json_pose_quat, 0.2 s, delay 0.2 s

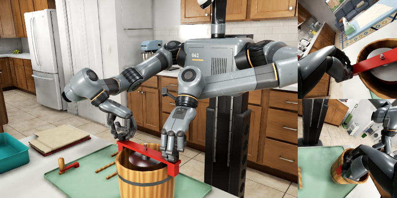R 597 -78 236, 0 0 -100, -60 80 0, 25, tips 17 26 123, 25 67 124, 6 67 124, -13 41 65. L 606 142 238, -1 0 -100, -98 -21 1, 25, tips 17 -25 123, 25 -67 124, 6 -66 124, -13 -40 64. Camera 1134 516 576, -73 -63 -26, -65 76 -3
{"right": {"position": [0.597, -0.078, 0.236], "rotation": [0.002, 0.316, -0.949, -0.002], "gripper": 0.025, "thumb": [0.017, 0.026, 0.123], "index": [0.025, 0.067, 0.124], "middle": [0.006, 0.067, 0.124], "ring": [-0.013, 0.041, 0.065]}, "left": {"position": [0.606, 0.142, 0.238], "rotation": [0.003, 0.777, -0.629, -0.003], "gripper": 0.025, "thumb": [0.017, -0.025, 0.123], "index": [0.025, -0.067, 0.124], "middle": [0.006, -0.066, 0.124], "ring": [-0.013, -0.040, 0.064]}}

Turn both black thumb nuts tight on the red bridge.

{"right": {"position": [0.596, -0.077, 0.237], "rotation": [0.002, -0.054, -0.999, 0.000], "gripper": 0.009, "thumb": [0.018, 0.040, 0.119], "index": [0.025, 0.061, 0.123], "middle": [0.006, 0.059, 0.122], "ring": [-0.013, 0.041, 0.061]}, "left": {"position": [0.606, 0.144, 0.238], "rotation": [0.005, 0.491, -0.871, -0.003], "gripper": 0.009, "thumb": [0.019, -0.040, 0.120], "index": [0.025, -0.061, 0.123], "middle": [0.006, -0.061, 0.123], "ring": [-0.013, -0.040, 0.060]}}
